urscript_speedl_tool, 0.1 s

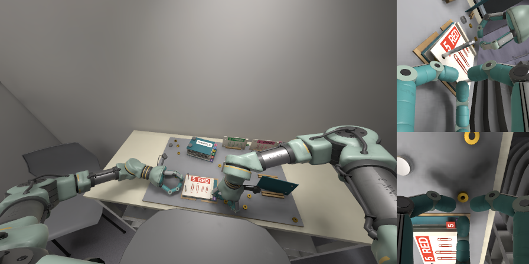R 121 584 228, 0 100 0, -62 0 -78, 21, tips 0 -19 133, 17 9 133, -16 10 132. L -72 577 302, 96 22 -15, 22 -97 -5, 13, tips 0 15 132, 12 -8 132, -12 -8 133. Base. Camera 628, 0 67 75, 100 0 0

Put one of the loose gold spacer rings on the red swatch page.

speedl(in_tool([0.000, 0.000, 0.000, 0.00, 0.00, 0.00]), a=5) # right
rq_move(217) # right
set_thumb([0.000, 0.000, 0.000]) # right
set_index([0.000, 0.000, 0.000]) # right
set_middle([0.000, 0.000, 0.000]) # right
speedl(in_tool([0.068, 0.010, -0.035, 0.66, -0.09, 0.48]), a=5) # left
rq_move(217) # left
set_thumb([0.000, 0.000, 0.000]) # left
set_index([0.000, 0.000, 0.000]) # left
set_middle([0.000, 0.000, 0.000]) # left
set_base([0.000, 0.000, 0.00])
